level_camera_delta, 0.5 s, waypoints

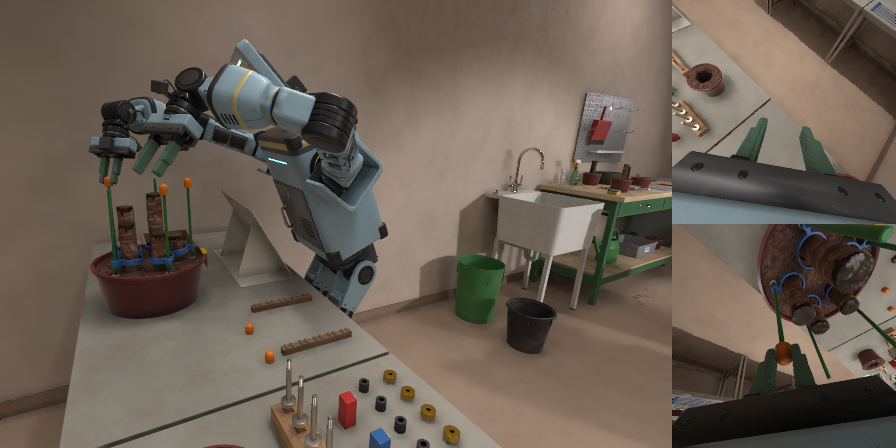R -652 175 1065, 0 90 -43, 100 0 -1, 21. L -364 94 730, -28 76 -58, -90 1 44, 46. Base. Camera 1301, 1 25 97, 100 -4 0

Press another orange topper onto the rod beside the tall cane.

R495505502501500499479 L500500500 B500500500
